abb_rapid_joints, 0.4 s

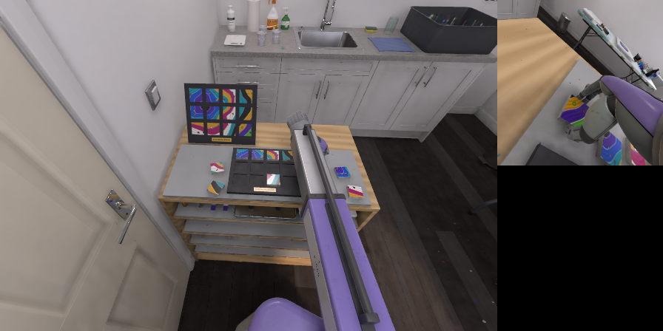R joints -27 87 260 -37 -90 95, 768 238 31, 0 0 -100, 39 -92 0, 51, tips 15 14 122, 24 79 123, 6 80 123, -8 31 77, -18 32 69. Torso joints 625. Base. Camera 26 207 751, 58 29 -76, 45 -90 0
MoveAbsJ [-26.7,86.8,259.9,-36.7,-89.6,95.3], vmax, fine, tool0;
g_MoveTo 51.1;
Set_thumb [15.0,13.6,121.9];
Set_index [23.7,79.4,123.0];
Set_middle [6.4,79.9,122.9];
Set_ring [-8.4,31.0,76.6];
Set_little [-17.8,31.8,68.6];
Set_torso [624.9];
Set_base [0.0,0.0,0.0];

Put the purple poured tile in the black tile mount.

MoveAbsJ [-26.7,87.8,259.4,-36.7,-90.4,94.6], vmax, fine, tool0;
g_MoveTo 35.5;
Set_thumb [16.3,28.2,119.7];
Set_index [22.6,69.5,122.1];
Set_middle [6.3,71.9,121.5];
Set_ring [-8.4,29.7,71.5];
Set_little [-16.0,29.9,62.2];
Set_base [0.1,0.0,0.0];
